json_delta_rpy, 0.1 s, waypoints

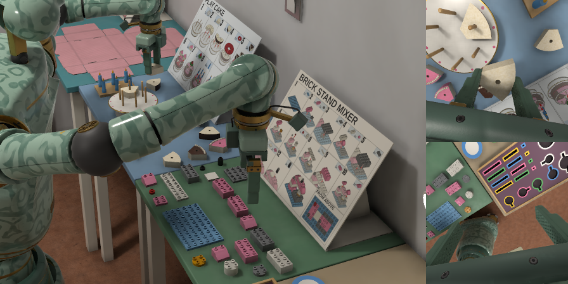R 603 -355 339, 0 0 -100, 0 -100 0, 110. L 406 595 134, 1 0 -100, 48 88 1, 45. Base. Camera 461 -1454 1081, 6 86 -51, 100 -6 1

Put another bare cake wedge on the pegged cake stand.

{"right": {"position": {"x": -0.5, "y": -0.2, "z": 0.3}}, "left": {"position": {"x": -34.0, "y": -30.3, "z": -3.4}, "rotation": {"roll": -0.5, "pitch": 0.5, "yaw": -15.9}, "grip": 0.36}, "base": {"forward": -0.5, "left": 0.0, "turn_left": 0.0}}
